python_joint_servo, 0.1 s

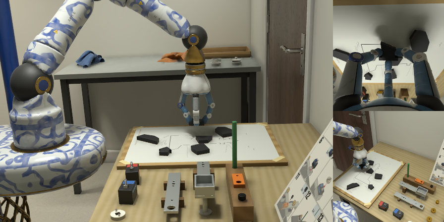R joints -53 38 -45 102 33 54 25, 496 157 52, -1 1 -100, 86 -52 -1, 28, tips 0 -24 146, 21 13 146, -15 8 144. Torso joints 474. Base. Camera 495 -1090 454, -7 96 -28, 100 6 -5
arm.servo_j([-0.919, 0.670, -0.785, 1.779, 0.581, 0.949, 0.429])
arm.gripper.move(0.028)
arm.move_thumb(0.000, -0.024, 0.146)
arm.move_index(0.021, 0.013, 0.146)
arm.move_middle(-0.015, 0.008, 0.144)
torso.move(0.474)
base.move(0.000, 0.000, 0.000)

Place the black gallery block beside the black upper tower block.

arm.servo_j([-0.801, 0.663, -0.688, 1.726, 0.515, 0.947, 0.011])
arm.gripper.move(0.013)
arm.move_thumb(0.000, -0.015, 0.142)
arm.move_index(0.012, 0.002, 0.141)
arm.move_middle(-0.012, 0.006, 0.142)
